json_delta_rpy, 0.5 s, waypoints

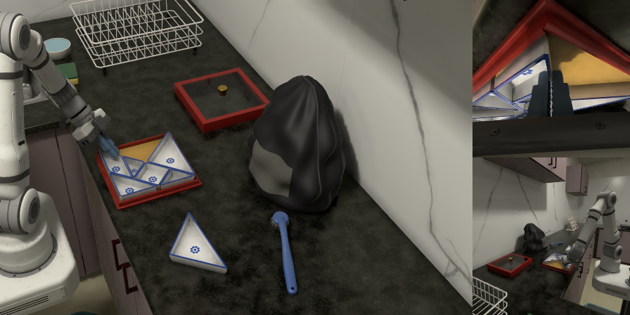R 369 211 41, 44 -46 -77, 72 69 -1, 2. Base. Camera 74 -1092 1166, 36 66 -66, 89 -45 3

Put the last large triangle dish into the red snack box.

{"arm": {"position": {"x": 0.0, "y": 0.1, "z": -1.1}, "rotation": {"roll": -0.4, "pitch": -0.1, "yaw": 0.5}, "grip": 0.19}, "base": {"forward": -0.1, "left": 0.0, "turn_left": 0.0}}
